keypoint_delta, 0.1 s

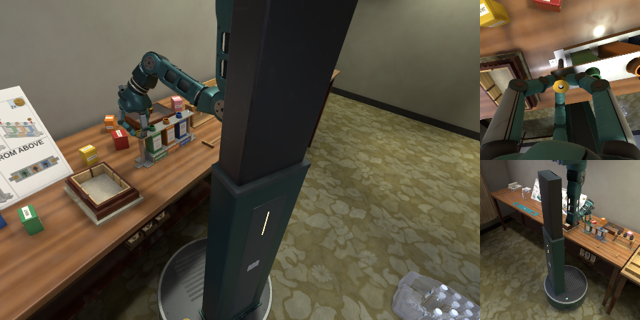R -287 498 750, -1 100 0, 98 1 22, 19, tips 0 -17 151, 17 10 152, -15 9 151. Base. Camera 634, 7 61 79, 99 -12 0

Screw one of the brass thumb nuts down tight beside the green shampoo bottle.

R501500500497500495503500506t500530481i461479468m536479470
